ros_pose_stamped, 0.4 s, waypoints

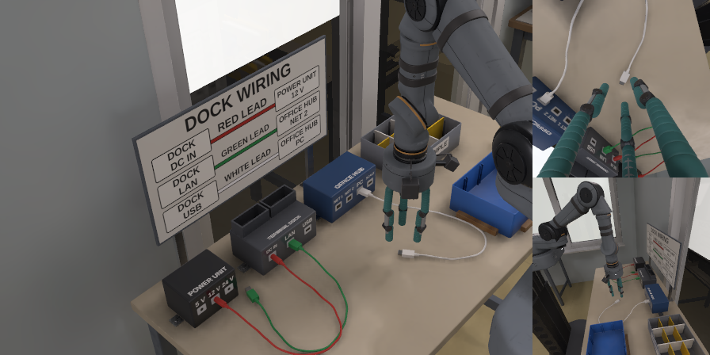R 487 -170 70, 2 -1 -100, -100 -10 -2, 50. Base. Camera -48 754 1039, 56 -56 -61, -74 -67 -7
pose: {position: {x: 0.4865, y: -0.1700, z: 0.0704}, orientation: {x: -0.740, y: 0.672, z: -0.008, w: 0.003}}
gripper: {position: 0.0500}
base: {forward: 0.0000, left: 0.0000, turn_left: 0.000}

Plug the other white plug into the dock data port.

pose: {position: {x: 0.4706, y: -0.1609, z: 0.0692}, orientation: {x: -0.740, y: 0.672, z: -0.004, w: 0.001}}
base: {forward: 0.0000, left: -0.0007, turn_left: 0.000}
